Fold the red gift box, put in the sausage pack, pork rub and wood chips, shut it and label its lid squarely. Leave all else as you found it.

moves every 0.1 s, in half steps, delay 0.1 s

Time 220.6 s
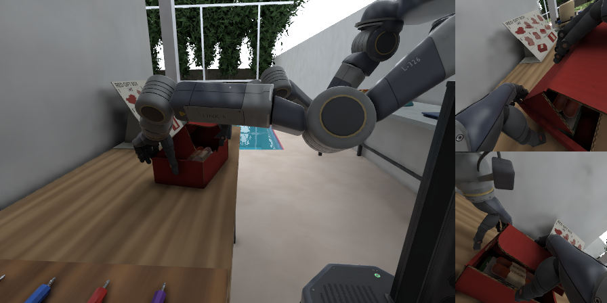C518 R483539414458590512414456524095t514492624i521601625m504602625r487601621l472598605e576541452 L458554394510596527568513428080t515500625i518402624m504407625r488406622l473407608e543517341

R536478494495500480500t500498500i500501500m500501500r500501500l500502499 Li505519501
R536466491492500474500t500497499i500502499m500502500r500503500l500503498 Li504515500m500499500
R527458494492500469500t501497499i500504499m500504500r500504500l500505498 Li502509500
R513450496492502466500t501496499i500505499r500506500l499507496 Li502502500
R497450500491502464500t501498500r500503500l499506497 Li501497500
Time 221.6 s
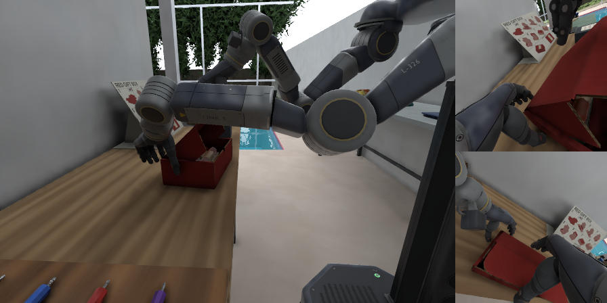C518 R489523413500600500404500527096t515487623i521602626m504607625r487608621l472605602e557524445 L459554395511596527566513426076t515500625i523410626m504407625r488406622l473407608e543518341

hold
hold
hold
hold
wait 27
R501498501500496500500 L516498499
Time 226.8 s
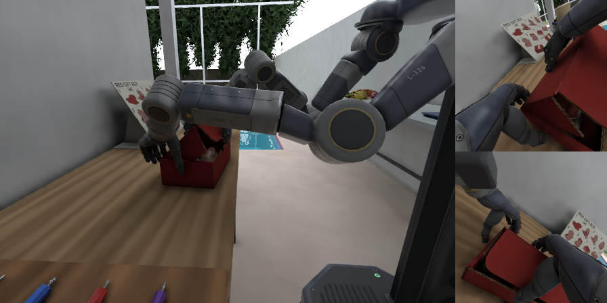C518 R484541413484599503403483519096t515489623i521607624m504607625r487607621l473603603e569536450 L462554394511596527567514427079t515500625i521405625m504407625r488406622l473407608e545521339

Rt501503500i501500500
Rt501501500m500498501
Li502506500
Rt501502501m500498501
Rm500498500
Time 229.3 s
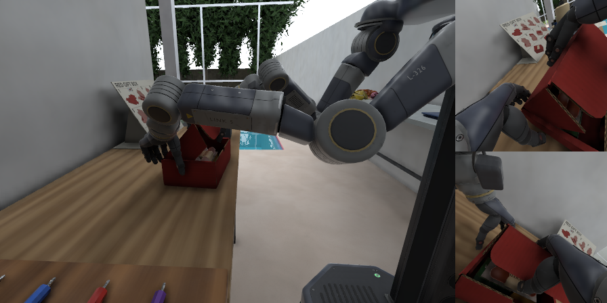C518 R485538414462592507409461517076t515508626i521597627m504601626r487599622l472599605e576541453 L462554394511596527566513426078t515500625i521407626m504407625r488406622l473407608e546521339

R517506500506500533500t500509500i500494501m500496500l500499500
R516510499506500533500t500509499i499493501m500496500r500498500 Li500500499
R516512499506500533500t499511499m500496500
R516514499505500531500t500514499i500495500m500496500r500498500l499501500
R517518500505500531500t500516498i500494499m500496499r500498500l499501500
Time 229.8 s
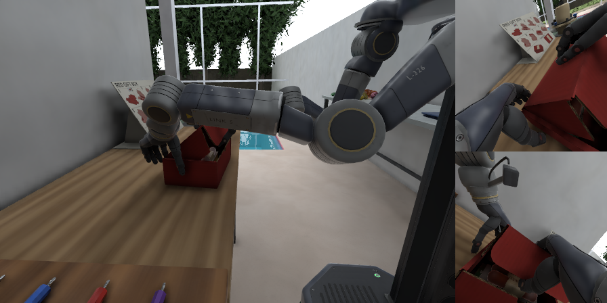C518 R487540414436576512425435514067t516511625i521592628m504596626r487597622l473594607e591549455 L462554394511596527566513426078t515500625i521407625m504407625r488406622l473407608e546521339

R516518499505500528500t500517498i500493499m500496500r500498500l499499500
R513516499504500521500t500517497i500491498m500495499r500497500
R510512499502500514500t500517497i500488499m500493500r500497500l500497501
Rt500520496i500488498m500493499r500497500l500496502
Rt499521496i500487499r500497500
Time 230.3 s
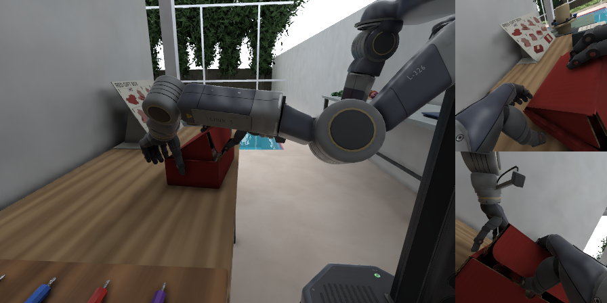C518 R490544413423562514439422511056t516517624i521588626m504589625r487593622l472595607e602552456 L462554394511596527566513426078t515500625i521407625m504407625r488406622l473407608e546521339

Rt499521496r500497500
Rt499521496i500486500m500495500r500496500l501497501
Rt500522496i500485500m500494500r500496500l501498501
Rt500518497i500488500m500495500l501499500
R503496500t500506499i500495500m500498500r500499500l500499500
R504494502t500499500i500501500m500501500r500502500l500499500
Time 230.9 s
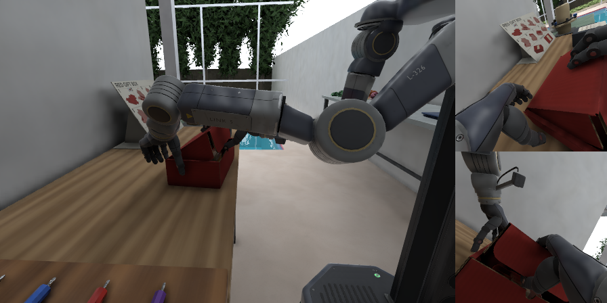C518 R490543413422561514440421510054t516519624i521588626m504588625r487589622l472597606e602552456 L462554394511596527566513426078t515500625i521407625m504407625r488406622l473407608e546521339

R504490502497498500500t500499500i500502500m500502500r500504500l499500500
R504486502t500499500i500504500m500504500r500505500l500501500
R507484502499502499500t499499500i500505500m500505500r500505500l499504498
R513484499499502493500t499484500i500512499m500510500r500510500l499509495
R521482496498500486500t499483500i500509499m500507500r500507500l500507496
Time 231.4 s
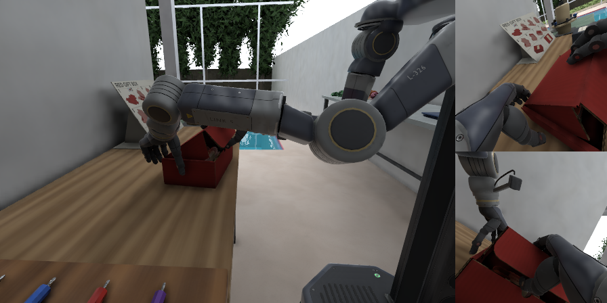C518 R491541413423562513439422511063t516514624i521592626m504592625r487594622l472596606e602552456 L462554394511596527566513426078t515500625i521407625m504407625r488406622l473407608e546521339

R530480497496500482500t499487500i500503499m500502500r500501500l500502499
R534476495496500476500t500496500i500496500m500497500r500496500l501496502
R536472494495500472500
R531468495495500469500l500496502
R524468496495500466500i500499500l500496502e432480492
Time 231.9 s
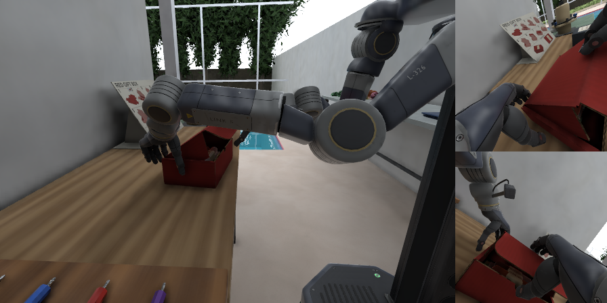C518 R498536412437576511425436513084t515498624i521597625m504596625r487597622l472599605e598551455 L462554394511596527566513426078t515500625i521407625m504407625r488406622l473407608e546521339

R513466499494500464500
R501464501494500464500
R486468502494500464500l500501500
R473476503494500464500l500501500
R467490506494500467500l500501500
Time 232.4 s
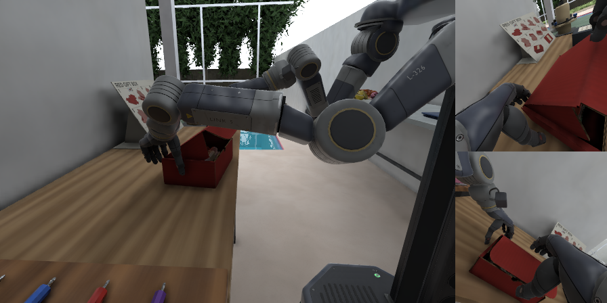C518 R501528412465593506408464516083t515498624i521596625m504596625r487597622l472596607e578543451 L462554394511596527566513426078t515500625i521407625m504407625r488406622l473407608e546521339

R469504508495500472500
R480506505498500483500
hold
hold
hold
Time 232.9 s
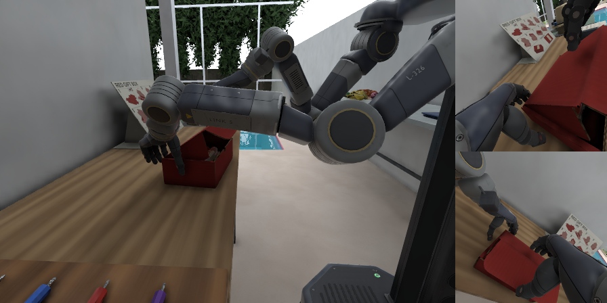C518 R495528412485599503403485517083t515498624i521596625m504596625r487597622l473596607e567535448 L462554394511596527566513426078t515500625i521407625m504407625r488406622l473407608e546521339

R496506504500504508500t500504500i500496500m500496500r500498500l500497501
R491512505501506513500t500513500i500487500m500488500r500489500l500490503
R494516505504504516500t500509500i500493500m500492500r500493500l500494502
R500514503504502518500t500511500i500494500m500497500r500493500l499498500
R506512500504500521500t500502500i500497500m500497500r500498500
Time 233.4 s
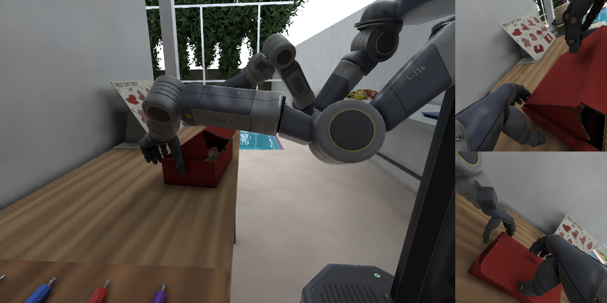C518 R493530413477597505405477519064t515508624i521586625m504587625r487589622l473585610e571538449 L462554394511596527566513426078t515500625i521407625m504407625r488406622l473407608e546521339

R507512499504500521500t500510500i500494500r500495500l499501499
R503512500504500521500t501525496i500486499m500491499l499501499
R497512503504500518500t502533493i500482498m500490499l499502499
R491512503504500516500t500492500i500504500m500501500
R487514504503500511500t499478503i500511501
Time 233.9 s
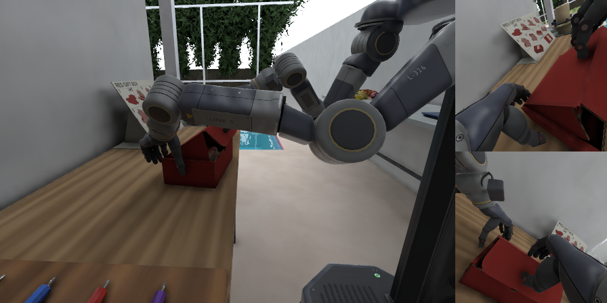C518 R493533413459591508411459518031t516530622i521572625m504578624r488583622l473582611e580544452 L462554394511596527566513426078t515500625i521407625m504407625r488406622l473407608e546521339

R480516505499500499500t499472503i500513501m500505501 Li500501501
R476516506498500486500t499482500i500504500
R473512506496500479500
R473512506495500477500t500497499i500499500
R479514506495500480500t500504500
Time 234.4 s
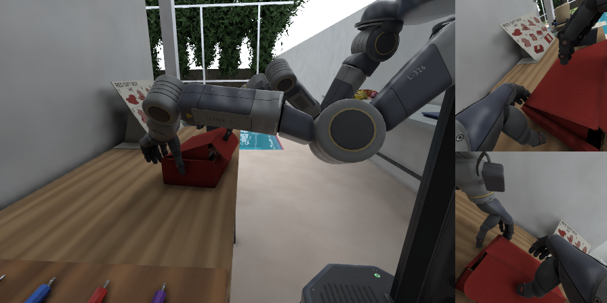C518 R487537414464593508409463518069t515499624i521583625m504583625r488583622l473582611e577542452 L462554394511596527566514426078t515500625i521406626m504407625r488406622l473407608e546521339

R489518505498500486500t501508500
R497520503500500500500t501510500 Li501503500
R506520500502500514500t502511500 Li502504500
R511522497505500526500t503511500 Li502505500
R514522498503500530500t503512500
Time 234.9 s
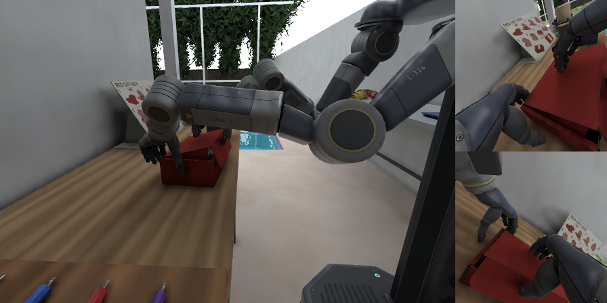C518 R485542415471596506406470519066t513502624i521583625m504583626r488583622l473582611e576541452 L462554394511596527567514427079t515500625i519404625m504407625r488406622l473407608e546521339

R510514499502500520500t503512500 Li503506501
Rt504512500 Li503506501
Rt504512501 Li503507501
Rt505513501 Li503508501
R500500500t505509501i500505500m500505500r500505500l500506498 Li504508501
R504498502500496506500t505499502i500513500m500513500r500514500l499515495 L501500504
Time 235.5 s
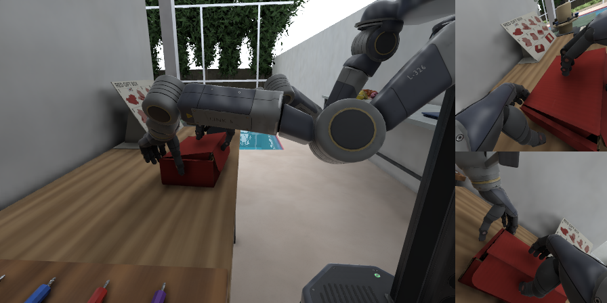C518 R487545415459591508411459518061t513506624i521583625m504583626r488583622l473582611e583546453 L462554394510596527567513427079t515500625i520404625m504407625r488406622l473407608e545521339

R511492500500490506500t506489502i500519500m500521500r500521500l499519493 L498500504i504509502
R521486499500492506500t505484499m500518499r500515499 L501498504i503508501
R530482497501498507500t503485497i500509498m500510499r500509499l499508496
R540490495t500490497l499504498 Li500501500
R545500493501500504500t497496499r500502500 Li500497500
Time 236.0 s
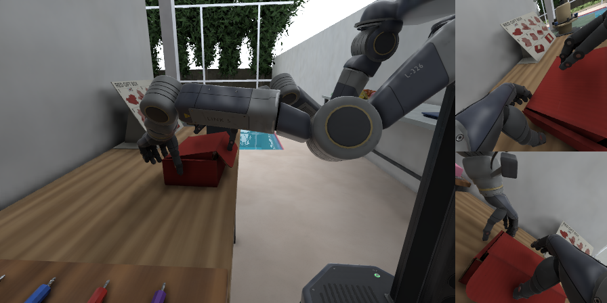C518 R490542414456589507412455514096t519492624i521602625m504605625r487604622l472602604e587547454 L461554394511596527567513427075t515500625i524413626m504407625r488406622l473407608e545520340

R543512493501500507500t496499500r500501500l500502499 Li499496500
R534520495501500507500 Li498496500
R516522499501500507500 Li498497500
R501522501501500510500
R491518503501500510500 Li499499499
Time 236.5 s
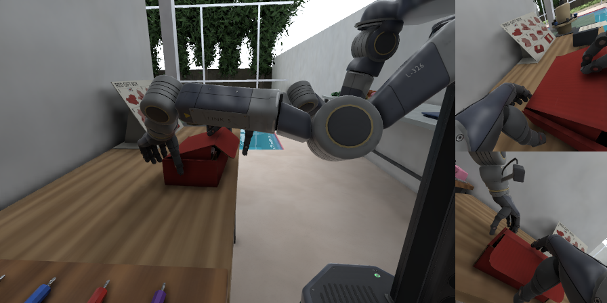C518 R499546413451587508414450513096t515487623i521603625m504606625r487607622l472604602e598551454 L461554394511596527566513426077t515500625i522408626m504407625r488406622l473407608e545520340

R486512502501500507500
R489506503501500504500
Ri500503499
hold
hold
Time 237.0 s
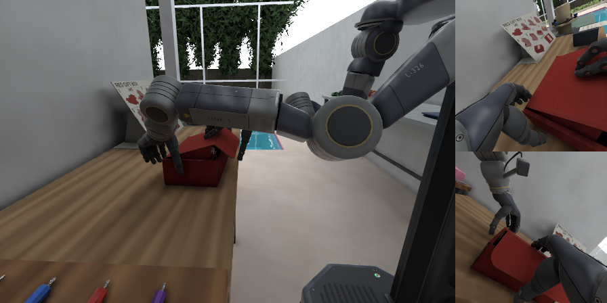C518 R496548413446584509417445512096t515487623i521604625m504606625r487607622l472604602e600551455 L461554394511596527566513426078t515500625i521407625m504407625r488406622l473407608e545520340

R497494503499496490500 L508498500
R490488504496494482500i500499500e456488506 L513498499
R484484504496496482500 L510500499
R482486504499498487500
R480486502499498490500 L504498502
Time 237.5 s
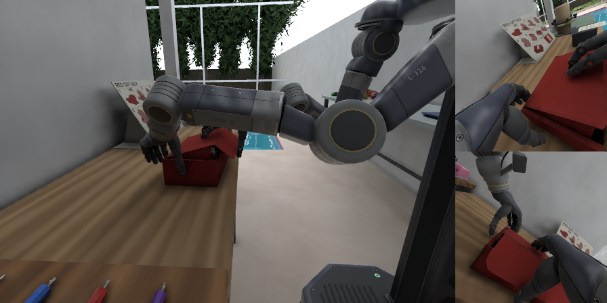C518 R494547414454589506412454511096t515487623i521605624m504606625r487607622l472604602e593550456 L463554394511596527566513426078t515500625i521407625m504407625r488406622l473407608e546521339

R479484504497500491500
R479482504499500493500t500502501
R476484504500500492500t500503501
R474486505499500490500t500504501 Li501500501
R474488505497500491500t501505501
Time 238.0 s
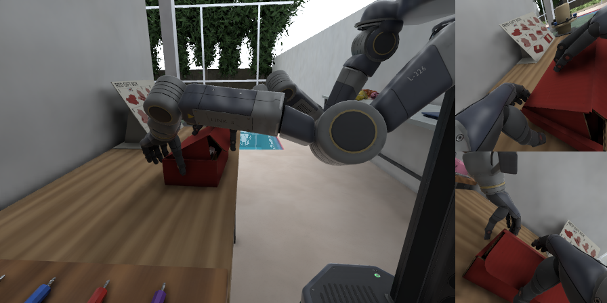C518 R488543415462593505408462511096t515485622i521605624m504606625r487607622l472604602e583545455 L463554394511596527566513426078t515500625i520406625m504407625r488406622l473407608e546522339

R473490503499500493500t501505501 Li501501501
R474494502500500492500 Li501502500
R476498504500500492500
R479502504499500493500t501503501 Li501502500
R483502502499500496500 Li501502500
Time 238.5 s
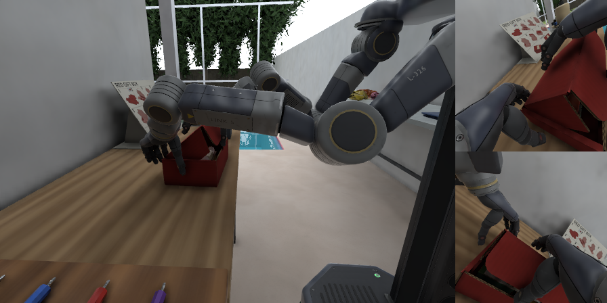C518 R481542415471596504405471511096t515488623i521605624m504606625r487607622l472604602e574540454 L463554394511596527567513427079t515500625i521406625m504407625r488406622l473407608e546522339

R489502503 Li501503500
R494500503
Rt500504501
Rt500505501
Rt500506501
